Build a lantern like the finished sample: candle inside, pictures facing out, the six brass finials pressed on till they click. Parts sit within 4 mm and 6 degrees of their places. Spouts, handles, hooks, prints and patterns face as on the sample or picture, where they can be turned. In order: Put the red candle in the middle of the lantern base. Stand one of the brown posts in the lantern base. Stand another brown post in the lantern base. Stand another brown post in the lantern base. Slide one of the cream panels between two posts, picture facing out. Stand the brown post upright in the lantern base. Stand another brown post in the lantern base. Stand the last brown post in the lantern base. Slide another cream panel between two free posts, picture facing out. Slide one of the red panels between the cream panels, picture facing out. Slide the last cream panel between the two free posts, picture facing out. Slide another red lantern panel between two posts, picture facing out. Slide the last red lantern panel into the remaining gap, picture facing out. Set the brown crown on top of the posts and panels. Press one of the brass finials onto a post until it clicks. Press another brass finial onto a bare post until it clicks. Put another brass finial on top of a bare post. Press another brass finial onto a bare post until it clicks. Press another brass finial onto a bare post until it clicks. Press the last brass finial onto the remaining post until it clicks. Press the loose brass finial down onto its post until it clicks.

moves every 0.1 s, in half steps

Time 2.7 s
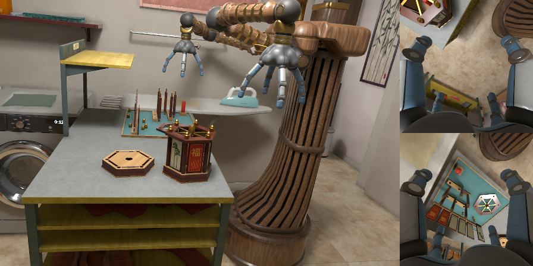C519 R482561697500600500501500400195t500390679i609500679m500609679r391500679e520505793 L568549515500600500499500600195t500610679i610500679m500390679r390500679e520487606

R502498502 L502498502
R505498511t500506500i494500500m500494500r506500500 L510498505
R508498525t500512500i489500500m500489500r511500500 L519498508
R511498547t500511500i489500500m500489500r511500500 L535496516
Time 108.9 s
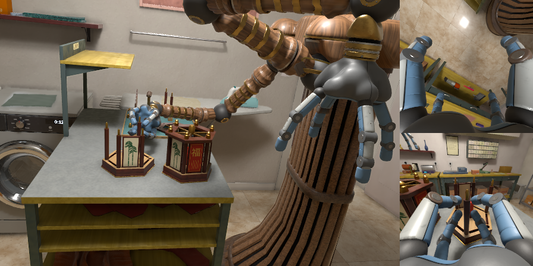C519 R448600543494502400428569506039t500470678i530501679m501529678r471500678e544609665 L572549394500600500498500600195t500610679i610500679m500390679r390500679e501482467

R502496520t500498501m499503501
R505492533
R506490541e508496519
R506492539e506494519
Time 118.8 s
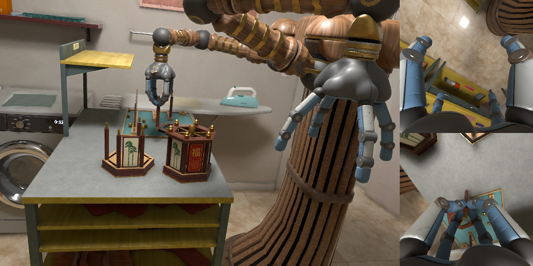C519 R461582584500600500442500582009t500486678i514500678m500514678r485500678e506513681 L572549394500600500498500600195t500610679i610500679m500390679r390500679e501482468

R505504394498502502500e448506414
R505506396e453504411
R505504396500502502500e457506409
R505504396500504500500e461510408
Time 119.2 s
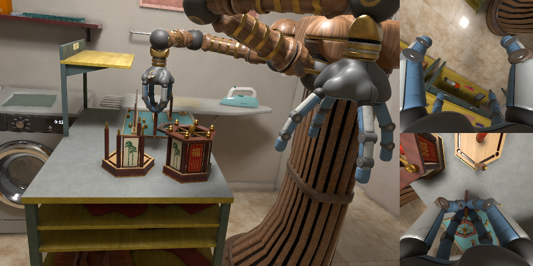C519 R462583562500600501443499582009t500486678i514500678m500514678r486500678e495513661 L572549394500600500498500600195t500610679i610500679m500390679r390500679e501482467

R503504396498504500500e466508404
R503506396e472506405
R504504398498502502500e477508407
R505504408e483506412
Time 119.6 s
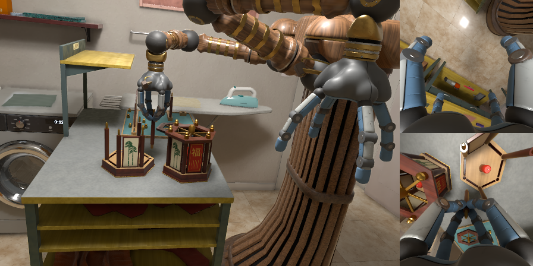C519 R462585536501600500445500584009t500486678i514500678m500514678r486500678e489514639 L572549394500600500498500600195t500610679i610500679m500390679r390500679e501482468

R504508426498502502500
R502514456
R502520482
R502514496
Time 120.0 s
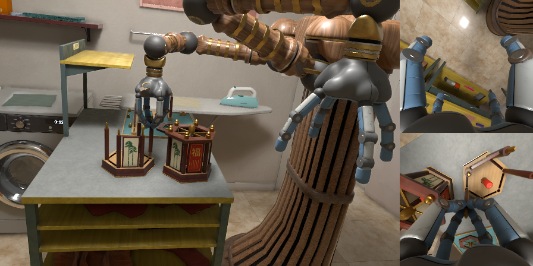C519 R462589526500600500446500584009t500486678i514500678m500514678r486500678e487516628 L572549394500600500498500600195t500610679i610500679m500390679r390500679e501482468

hold
hold
hold
R502498502
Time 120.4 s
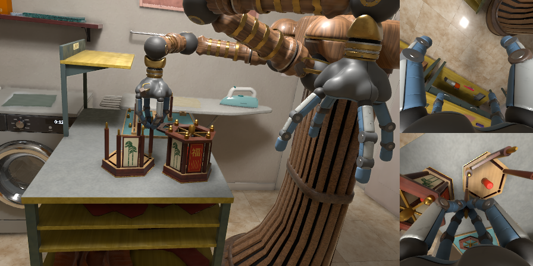C519 R462589526500600500446500584009t500486678i514500678m500514678r486500678e487517628 L572549394500600500498500600195t500610679i610500679m500390679r390500679e501482468

hold
R501498506
R501498508
Rr533502477
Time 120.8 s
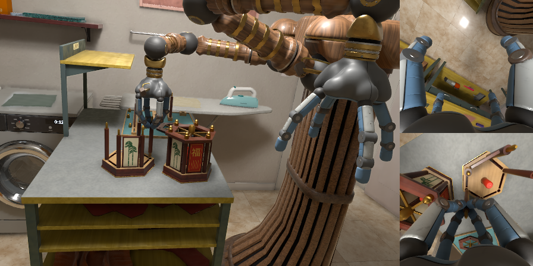C519 R462589527500600500446500584009t500486678i514500678m500514678r486500678e487517629 L572549394500600500498500600195t500610679i610500679m500390679r390500679e501482468

hold
hold
R504504502
R504512502
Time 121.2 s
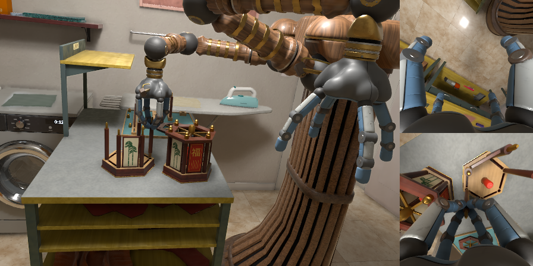C519 R462590527500600500446500584009t500486678i514500678m500514678r486500678e487517629 L572549394500600500498500600195t500610679i610500679m500390679r390500679e501482468

R502516502
R502516502
R504516502
R504520502
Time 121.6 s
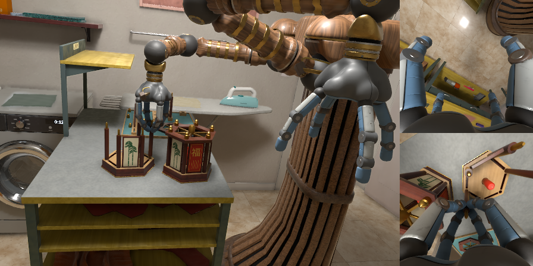C519 R462593527500600499446500584009t500486678i514500678m500514678r486500678e487519629 L573549394500600500498500600195t500610679i610500679m500390679r390500679e501482468

R502524502e500514500
R502526504e500514500
R502526504e498514498
R502524504e498514498
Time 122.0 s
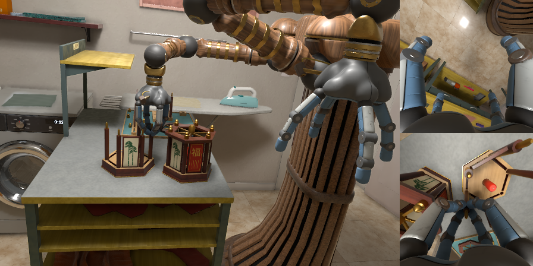C519 R462596527500600499446501584009t500486678i514500678m500514678r486500678e487521629 L573549394500600500498500600195t500610679i610500679m500390679r390500679e501481468

R504520504i468500477m500468477r532500477e500510498
hold
hold
hold
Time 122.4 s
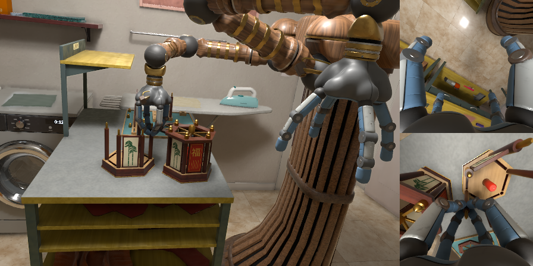C519 R462596527500600499446501584009t500486677i514500678m500514677r486500678e487521629 L573549394500600500498500600195t500610679i610500679m500390679r390500679e501482468

hold
hold
R502508504t500512493i481500489m500481489r519500489
R502500504t500501499i498500499m500498499r502500499
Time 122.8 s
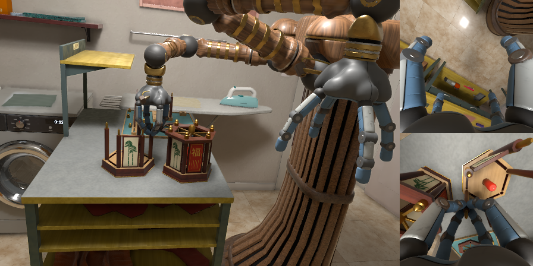C519 R462596527500600499446501584009t500486678i514500678m500515678r485500678e487521629 L572549394500600500498500600195t500610679i610500679m500390679r390500679e501482468

R504500502t500499500i501500500m500501500r499500500
R504500502t500499500i501500500m500501500r499500500
Rt500499499i501500499m500501499r499500499
R504498504t500498499i502500499m500502499r498500499
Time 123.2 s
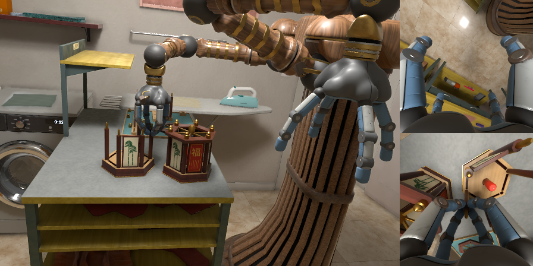C519 R462596527500600500446500584014t500483678i517500678m500517678r483500678e487520629 L572549394500600500498500600195t500610679i610500679m500390679r390500679e501482468

R504484502t500493500i507500500m500506500r494500500
R502466502t500493501i508500501m500507501r493500501
R502444502t500495501i506500501m500505501r495500501e500474496
R504430502i502500501e502462498
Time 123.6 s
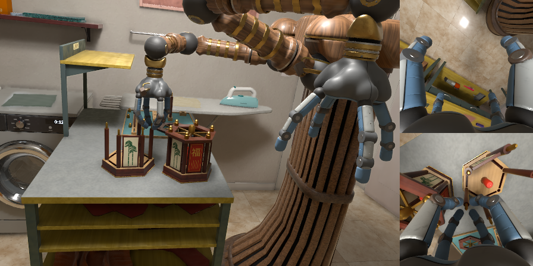C519 R462587527500600499446501584027t500476678i524500679m500523678r477500679e487517629 L572549394500600500498500600195t500610679i610500679m500390679r390500679e501481468

R503438506e502466498
R503458514
R502470536
R506480563
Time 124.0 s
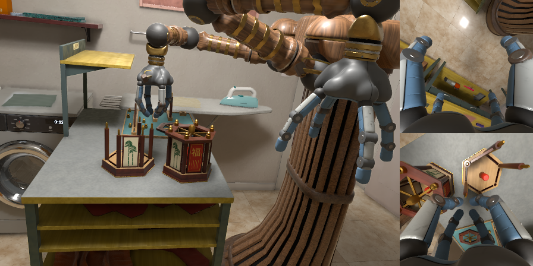C519 R463578533500600500446500584027t500476678i524500679m500523678r477500679e488511633 L572549394500600500498500600195t500610679i610500679m500390679r390500679e501481468

R507486587e514494576
R508490603e521496591
R507494611e527500595
R507498611e531506594
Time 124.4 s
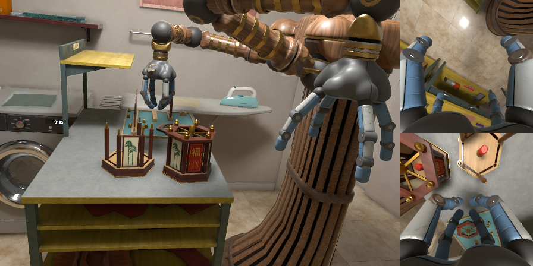C519 R464576556499600499446501584027t500476678i524500679m500523678r477500679e493510654 L572549394500600500498500600195t500610679i610500679m500390679r390500679e501481468

R507502609e535506590
R507502607e541506591
R507502609e544508585
R507502609e548508583
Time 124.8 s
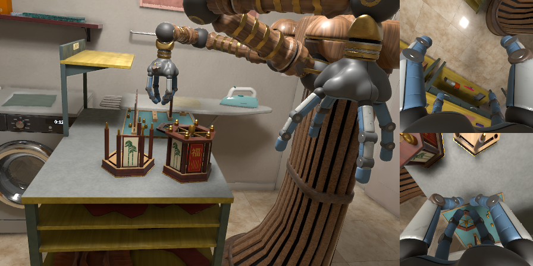C519 R465577580500600499446501584027t500476678i524500679m500523678r477500679e502511675 L572549394500600500498500600195t500610679i610500679m500390679r390500679e501482467

R507502609e552506580
R507502609e555506574
R507502609e557508570
R507502609e561508569
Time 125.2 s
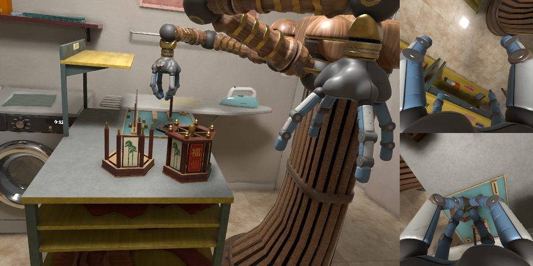C519 R466577601500600499446501584027t500476678i524500679m500523678r477500679e516512693 L572549394500600500498500600195t500610679i610500679m500390679r390500679e501482467

R507504609e564510565
R507502609e564508559
R507502607e565504553
R507502607e567506551
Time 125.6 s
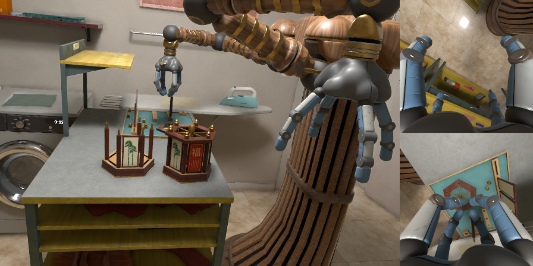C519 R467579629500600499446501584027t500476678i524500679m500523678r477500679e531514708 L573549394500600500498500600195t500610679i610500679m500390679r390500679e501482467

R507502607e562508542
R507502607e564506541
R507504607e561506534
R507502607e559504530
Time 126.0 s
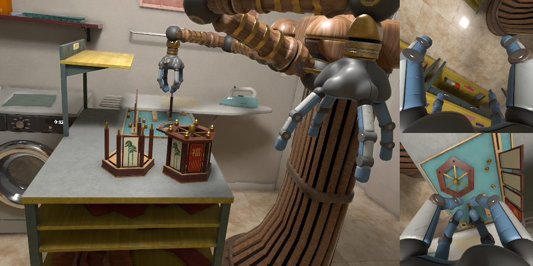C519 R468579650500600499446501584027t500476678i524500679m500523678r477500679e547515718 L572549394500600500498500600195t500610679i610500679m500390679r390500679e501482467

R507502607e556504526
R507500605
R506500595
R506502579
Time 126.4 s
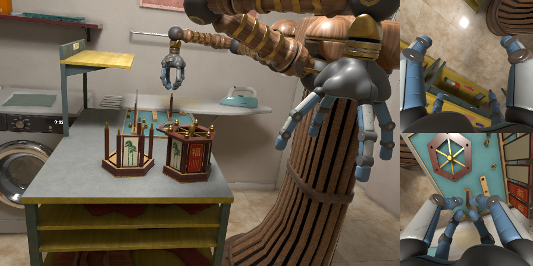C519 R469580676500600499446501584027t500476678i524500679m500523678r477500679e560517724 L573548394500600500498500600195t500610679i610500679m500390679r390500679e501482468

R505510551
R504516524e508500503
R501512506e498500500
hold
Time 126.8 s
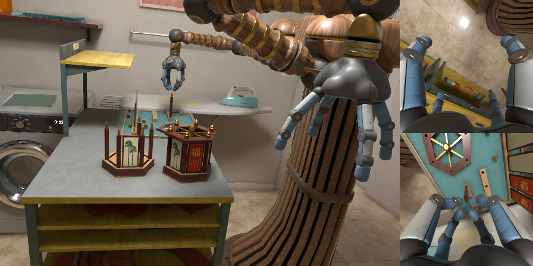C519 R469583681500600499446501584027t500476678i524500679m500523679r477500679e564518725 L572548394500600500498500600195t500610679i610500679m500390679r390500679e501482468

hold
hold
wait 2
R502496496
hold
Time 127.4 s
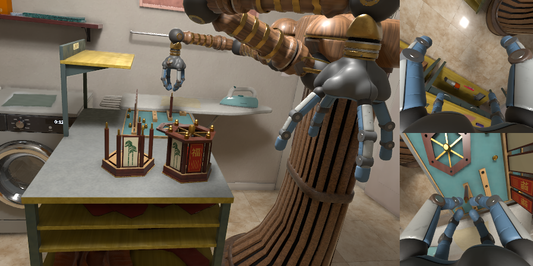C519 R469582681500600500446500584027t500476678i524500679m500523679r477500679e564518725 L572548394500600500498500600195t500610679i610500679m500390679r390500679e501481468

R502498496
hold
R502498498
hold
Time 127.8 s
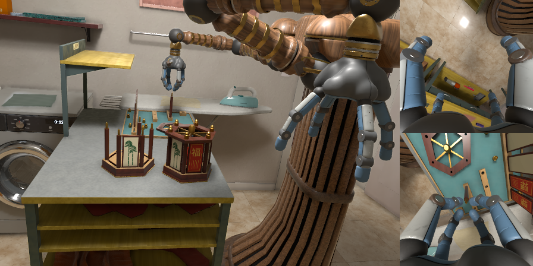C519 R469582681500600500446500584027t500476678i524500679m500523679r477500679e564518725 L572548394500600500498500600195t500610679i610500679m500390679r390500679e501481468

R502506498
R502520498
R502536498502500502500
R502548498
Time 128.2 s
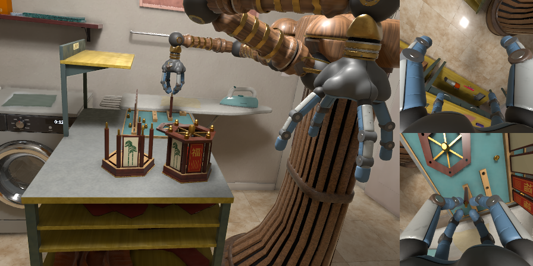C519 R469589680500600500446499584027t500476678i524500679m500523679r477500679e564521725 L572548394500600500498500600195t500610679i610500679m500390679r390500679e501481468

R504550500e494524497
R502540500
R502526500
hold
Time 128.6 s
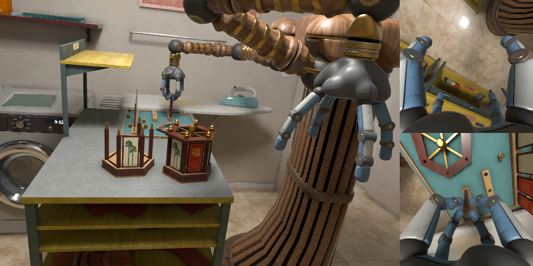C519 R469597681500600500446499584027t500476678i524500679m500523679r477500679e564526725 L572548394500600500498500600195t500610679i610500679m500390679r390500679e501481468

hold
hold
R502498498t500505500i494500499m500495500r505500500
Rt500510500i489500499m500490500r511500500
Rt500502499i495500498m500496498r505500498
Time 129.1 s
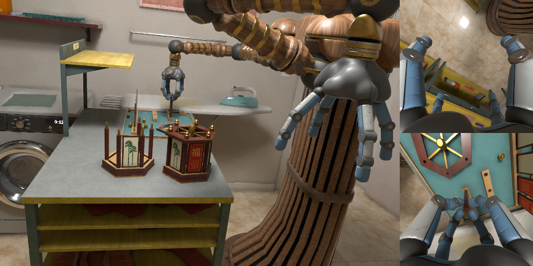C519 R469597681499600500446499584023t500479679i521500679m500521679r479500679e564526725 L572548394500600500498500600195t500610679i610500679m500390679r390500679e501481468

Rt500510495i484500492m500484492r516500492
Rt500502499i497500498m500496498r504500498
Rt500511496i485500492m500485493r516501492
Rt500518490i473500484m500474484r528501483
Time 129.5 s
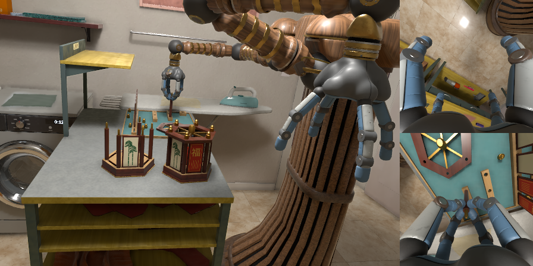C519 R469597681499600500446499584012t500484678i516500677m500515678r484500678e564526725 L572548394500600500498500600195t500610679i610500679m500390679r390500679e501481468

Rt500522486i468500478m500468478r533500477
hold
hold
R502484498
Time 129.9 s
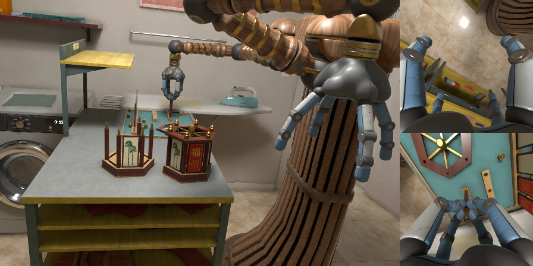C519 R469597681499600500446499584009t500485678i515500677m501514677r486500678e564526725 L572548394500600500498500600195t500610679i610500679m500390679r390500679e501481468

R502468498m499470478
R502456498
R502452496e492472497 Le500504504
R501458490
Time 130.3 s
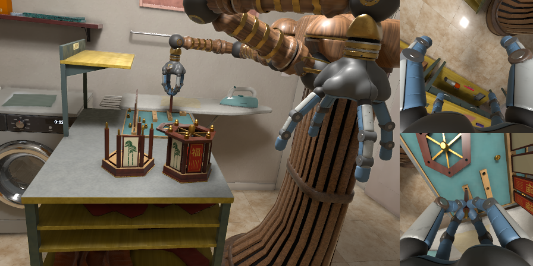C519 R469589680499600500446499584009t500485678i515500677m500514677r486500678e564522725 L572549394500600500498500600195t500610679i610500679m500390679r390500679e501481468

R496466478
R491472453
R485474426e444484478
R481476406e434484473
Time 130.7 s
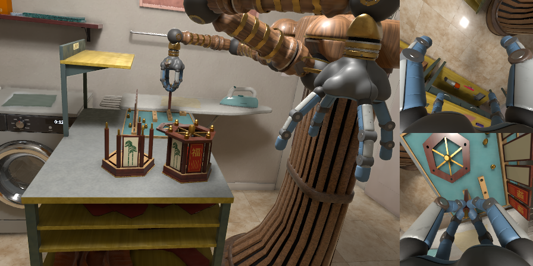C519 R467582670499600500446499584009t500485678i515500677m500514677r486500678e557518723 L572548395500600500498500600195t500610679i610500679m500390679r390500679e501482468

R480478395e427484466
R483482394e422488460
R483484394e424490458
R481486393e420494452
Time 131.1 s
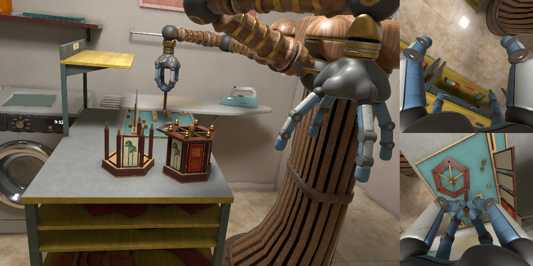C519 R462578647499600501446499584009t500485678i515500677m500514677r486500678e541514715 L572548394500600500498500600195t500610679i610500679m500390679r390500679e501482468

R481488393e419494446
R480488395e425490444
R480486395e426490438
R481486393i469502478m498470479e426494434
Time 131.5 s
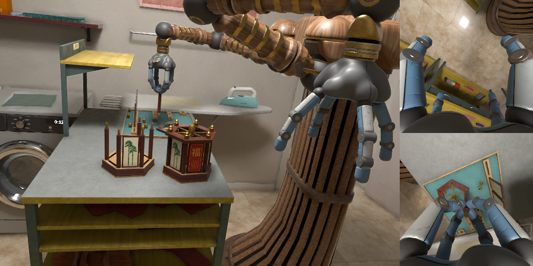C519 R457576623500600501446499584009t500485678i515499677m501514677r486500678e525512702 L572549394500600500498500600195t500610679i610500679m500390679r390500679e501482468

R481486393e429494430
R480488395e431494425
R480488395e436492421
R480486395
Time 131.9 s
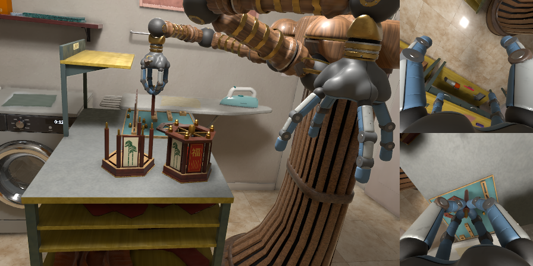C519 R452573599500600501446499584009t500485677i514500677m501514677r486500678e510509686 L572549394500600500498500600195t500610679i610500679m500390679r390500679e501482468

R480486395
R480488395e445496408
R478490395e451492407
R476496397e455500405
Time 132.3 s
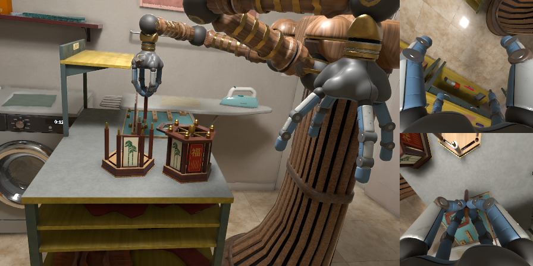C519 R447571575500600501446499584009t500485677i514500677m501514677r486500678e498508666 L572549394500600500498500600195t500610679i610500679m500390679r390500679e501481468

R474502399e460504401
R468510402e464512400
R461520406e468514396
R457534413
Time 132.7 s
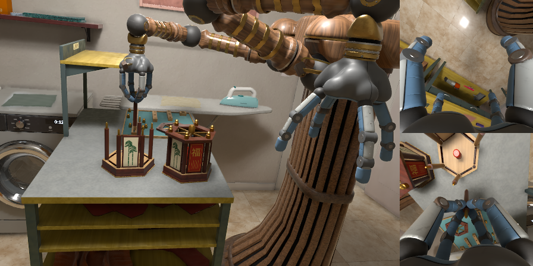C519 R440573552500600501446499584009t500485677i514500677m501514677r486500678e490509643 L572549394500600500498500600195t500610679i610500679m500390679r390500679e501481468

R452542423
R454548439
R460550456
R474544477
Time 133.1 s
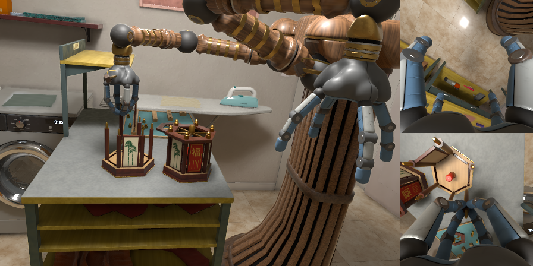C519 R430584537501600501446500584009t500485677i514500677m501514677r486500678e487516624 L572549394500600500498500600195t500610679i610500679m500390679r390500679e501481468

R488534495e500518484
R498518504
hold
Ri469503478m497470479
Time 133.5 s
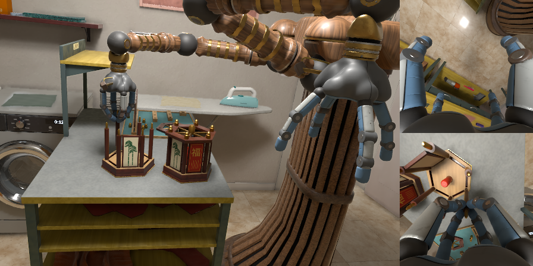C519 R428589535500600501446499584009t500485677i514500677m501514677r486500678e487518622 L572549394500600500498500600195t500610679i610500679m500390679r390500679e501482468

hold
hold
hold
R502498504
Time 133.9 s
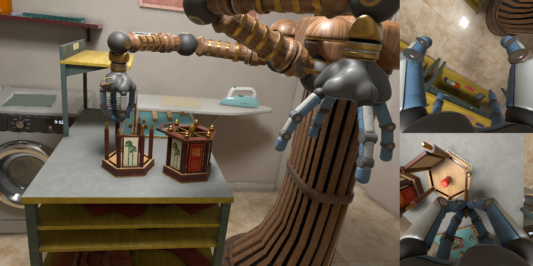C519 R428589535499600500446499584009t500485677i514500677m501514677r486500678e487518623 L572549394500600500498500600195t500610679i610500679m500390679r390500679e501482468

R503498506
R503498506
hold
hold
R504504502
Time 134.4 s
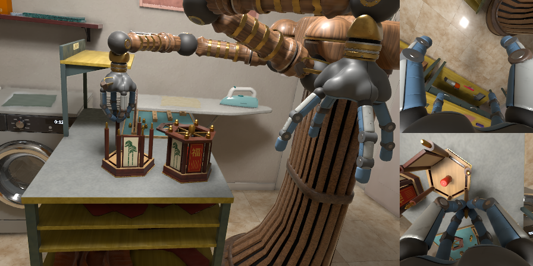C519 R428589536499600500446499584009t500485677i514500677m501514677r486500678e487518623 L572549394500600500498500600195t500610679i610500679m500390679r390500679e501482468

R504512502498500500500
R504516502
R504516502
R502516502
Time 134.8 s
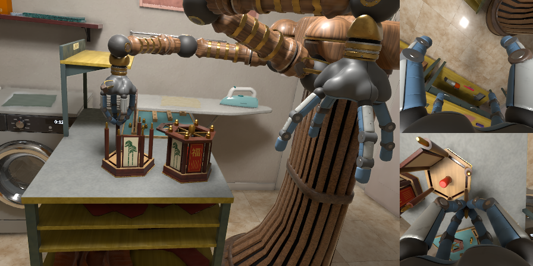C519 R428592536499600500446500584009t500485677i514500677m501514677r486500678e487520624 L572549394500600500498500600195t500610679i610500679m500390679r390500679e501482468

R502518502
R504524502
R502526502t501521486m496470479r531498478
R502526504
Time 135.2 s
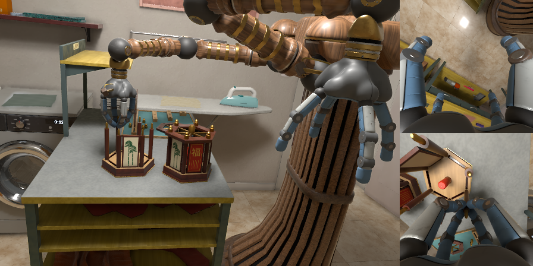C519 R428595536499600499446500584009t500485677i514500677m501514677r486500678e486522624 L573549394500600500498500600195t500610679i610500679m500390679r390500679e501482468

R504522504
R504518504i470500479m500470479r531500478
R504518502500500498500
R502518502
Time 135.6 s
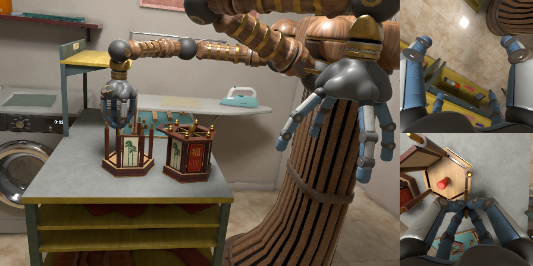C519 R428596536499600499446500584009t500486677i514500677m501514677r486500677e486523624 L573549394500600500498500600195t500610679i610500679m500390679r390500679e501482468

hold
Rt500516491i476500485m499477485r524500485
R504508504t500505497i491500495m500492495r509500495e500502496
R504500504t500499500i501500500m500501500r499500500e500494498
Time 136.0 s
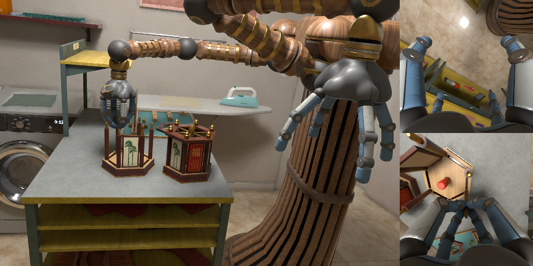C519 R428596536500600499446500584010t500485678i515500678m501514677r486500678e486523624 L572549394500600500498500600195t500610679i610500679m500390679r390500679e501481468

R504498502m500501500
Rt500499500i501500500m500501500r499500500
Rt500498499i502500499m500502499r498500499
R504496502t500498499
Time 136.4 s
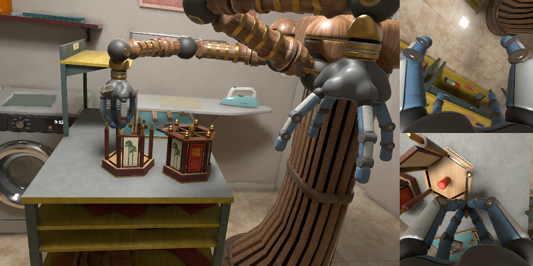C519 R428596536500600499446500584014t500483678i517500678m501517677r483500678e486522624 L572549394500600500498500600195t500610679i610500679m500390679r390500679e501481468

R502484502t500498499r498500499
R502468502t500499500m500501500r499500500
R502446502i501500501m500501501r498500501
R504428502t500499501i502500501m499502501r497500501
